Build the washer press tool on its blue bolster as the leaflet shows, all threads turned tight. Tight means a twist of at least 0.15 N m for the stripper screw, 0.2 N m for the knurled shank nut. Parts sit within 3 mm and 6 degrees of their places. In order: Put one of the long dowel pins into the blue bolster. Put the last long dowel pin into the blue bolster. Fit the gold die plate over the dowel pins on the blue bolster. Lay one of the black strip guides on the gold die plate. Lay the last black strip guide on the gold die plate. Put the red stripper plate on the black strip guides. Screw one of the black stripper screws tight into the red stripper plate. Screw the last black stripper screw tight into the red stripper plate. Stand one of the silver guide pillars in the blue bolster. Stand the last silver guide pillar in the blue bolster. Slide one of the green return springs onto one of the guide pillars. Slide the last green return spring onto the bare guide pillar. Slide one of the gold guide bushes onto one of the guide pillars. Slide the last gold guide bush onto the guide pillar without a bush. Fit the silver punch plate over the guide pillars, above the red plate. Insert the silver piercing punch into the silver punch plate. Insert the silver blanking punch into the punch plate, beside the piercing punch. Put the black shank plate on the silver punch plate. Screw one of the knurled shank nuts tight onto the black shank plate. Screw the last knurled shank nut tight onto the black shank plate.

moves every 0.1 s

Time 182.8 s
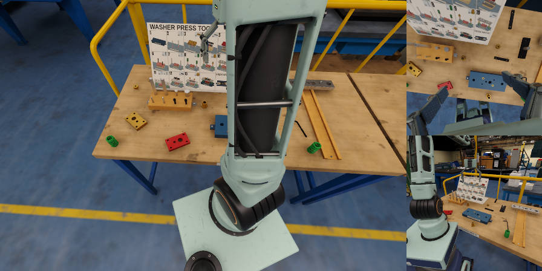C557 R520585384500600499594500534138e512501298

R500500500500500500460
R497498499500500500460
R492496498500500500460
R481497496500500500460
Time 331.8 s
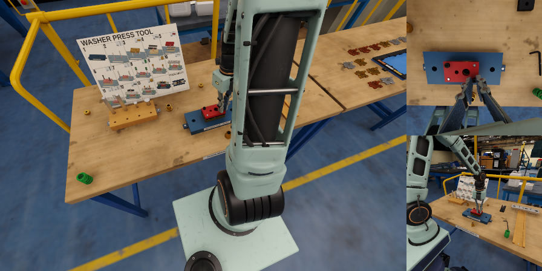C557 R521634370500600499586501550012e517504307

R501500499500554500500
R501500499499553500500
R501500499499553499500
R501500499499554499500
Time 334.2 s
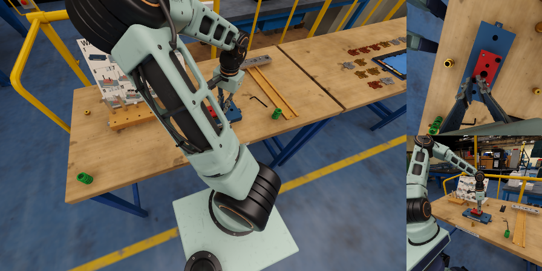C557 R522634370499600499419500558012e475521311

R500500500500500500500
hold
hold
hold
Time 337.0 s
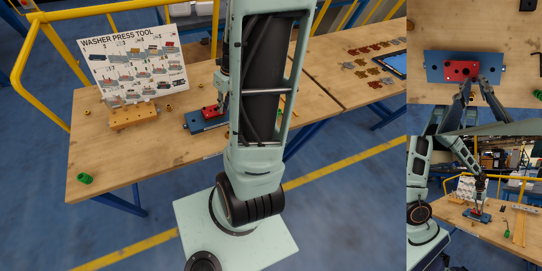C557 R522634370499600498573502568022e515504307

R500500500500447500500
R500500500500447500500
R500500500500446500500
R500500500500447501500e505499499
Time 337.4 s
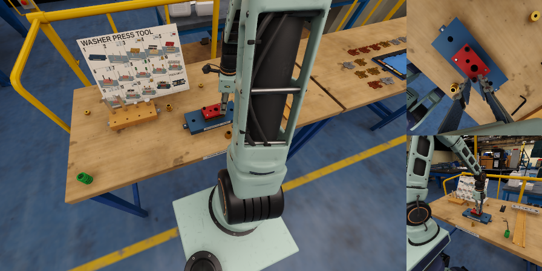C557 R522634370500600498501502600022e519504308

R500500500501447501500
R500500500501446500500
R500500500501447500500
R500500500500447500500
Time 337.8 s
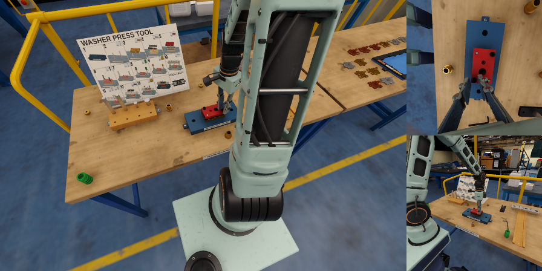C557 R522634370500600499429501570022e522504307

R500500500500447500500
R500500500500448500485
R500500500500461500500
R500500499500473500500
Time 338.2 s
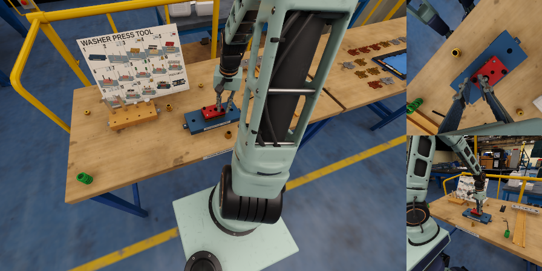C557 R522634370501600499401501512022e525504307

R500500499500482501500e513500499
R500500500500492501500
R501500500500498500500
R500500500
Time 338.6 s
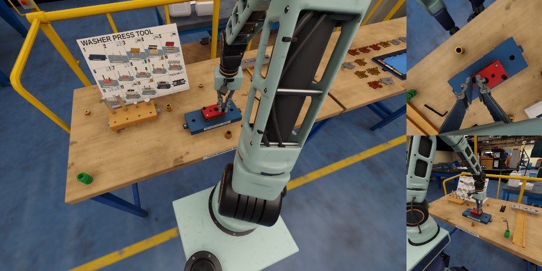C557 R522634370501600499400500499011e528504307

hold
hold
hold
R501500500500515500500
R501500500500531500500
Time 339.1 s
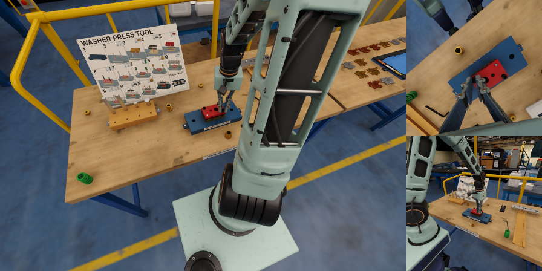C557 R521634370500600499400500508011e528504307

R501500500500543500500
R501500500500550500500
R501500500500553499500
R501500500500554499500
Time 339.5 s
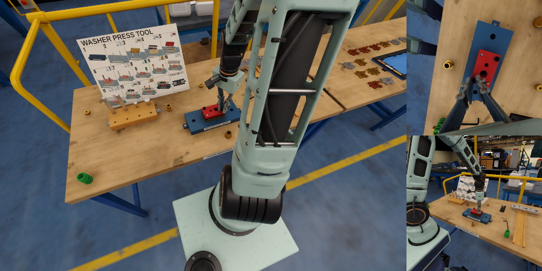C557 R521634370500600499429501570011e525504307

R502500500500555499500
R502500500500553499500
R502500500500553499500
R502500500500555499500
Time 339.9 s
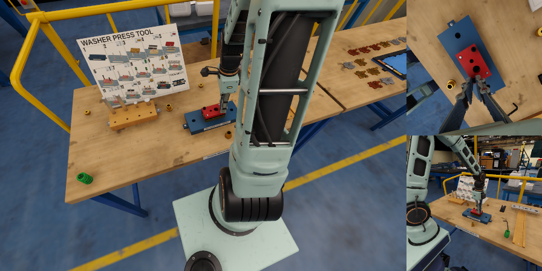C557 R521634370500600499501501600011e521504307

R502500500500554499500
R502500499500555499500
R502500499500555500500
R502500499500554500500
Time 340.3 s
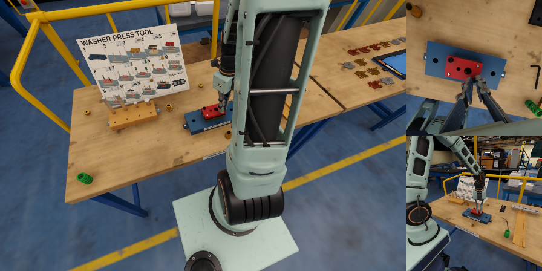C557 R521634370500600499573501568011e518504307

R502500499500554499500
R502500499499554499500
R501500499499554500500
R501500499500554500500
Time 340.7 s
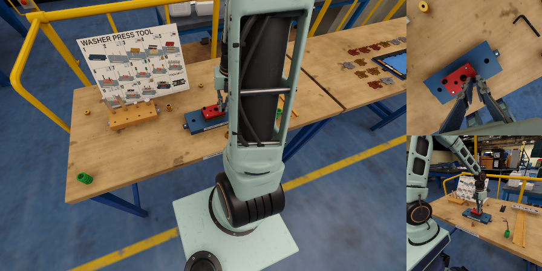C557 R521634370500600499600500495011e514504307

R501500499500555499500
R501500499500555499500
R501500499500554500500
R500500499500553500500
